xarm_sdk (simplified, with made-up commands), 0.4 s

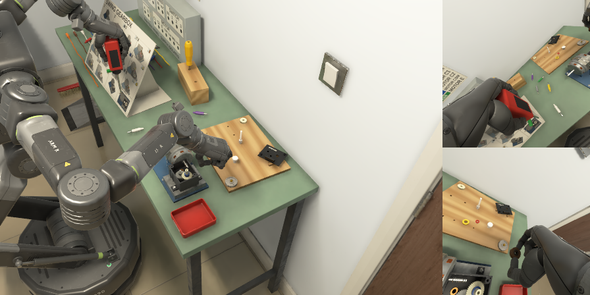R 440 -429 119, 1 0 -100, 95 -31 1, 9, tips 18 30 107, 18 63 108, 7 45 63, -10 43 56, -22 42 51. L 321 0 284, 0 0 -100, -98 17 0, 36, tips 15 -19 124, 21 -70 125, 5 -71 125, -13 -67 121, -27 -67 109. Base. Camera 47 -1082 992, 37 58 -72, 86 -51 3
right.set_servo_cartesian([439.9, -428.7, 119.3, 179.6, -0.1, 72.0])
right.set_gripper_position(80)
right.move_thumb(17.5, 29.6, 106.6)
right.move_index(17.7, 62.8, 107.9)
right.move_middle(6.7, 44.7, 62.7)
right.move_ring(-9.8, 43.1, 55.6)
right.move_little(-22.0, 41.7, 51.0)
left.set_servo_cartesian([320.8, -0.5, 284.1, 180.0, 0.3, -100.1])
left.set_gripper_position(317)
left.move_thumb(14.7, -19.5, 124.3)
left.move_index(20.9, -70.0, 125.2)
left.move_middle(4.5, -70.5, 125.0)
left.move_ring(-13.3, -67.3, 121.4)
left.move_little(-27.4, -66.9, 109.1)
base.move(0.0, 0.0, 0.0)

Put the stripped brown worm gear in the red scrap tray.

right.set_servo_cartesian([352.3, -486.3, 111.9, 179.7, -0.1, 64.3])
right.set_gripper_position(0)
right.move_thumb(17.6, 33.5, 104.4)
right.move_index(18.9, 55.9, 105.3)
right.move_middle(6.7, 44.5, 63.3)
right.move_ring(-9.9, 42.6, 55.6)
right.move_little(-21.7, 41.7, 51.0)
left.set_servo_cartesian([319.9, -0.4, 285.3, 180.0, 0.3, -100.1])
left.set_gripper_position(183)
left.move_thumb(17.0, -58.3, 110.8)
left.move_index(20.2, -48.5, 118.2)
left.move_middle(4.9, -58.3, 120.8)
left.move_ring(-11.8, -61.8, 119.5)
left.move_little(-27.3, -66.8, 109.1)
base.move(0.0, 0.1, 0.0)
